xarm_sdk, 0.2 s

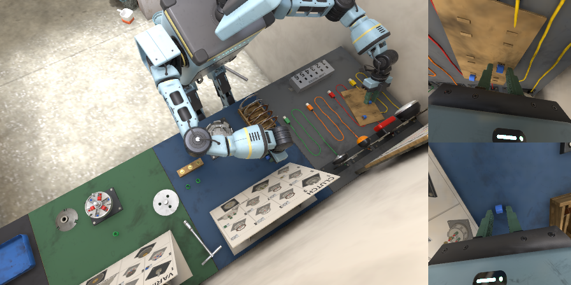R 542 -47 24, 0 -1 -100, -99 16 0, 29. L 605 532 29, 40 -14 -91, 32 95 0, 30. Base. Camera 686 -441 1053, -31 21 -93, 58 82 -1
right.set_servo_cartesian([541.5, -46.8, 24.5, -180.0, -0.4, -99.0])
right.set_gripper_position(221)
left.set_servo_cartesian([605.4, 531.9, 29.4, -179.8, 24.9, 161.5])
left.set_gripper_position(228)
base.move(0.0, 0.0, 0.0)

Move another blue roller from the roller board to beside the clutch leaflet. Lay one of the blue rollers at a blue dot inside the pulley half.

right.set_servo_cartesian([541.4, -46.9, 24.5, -180.0, -0.4, -99.0])
right.set_gripper_position(0)
left.set_servo_cartesian([605.3, 532.0, 29.6, -179.8, 24.9, 161.5])
left.set_gripper_position(15)
base.move(0.0, -0.1, 0.0)
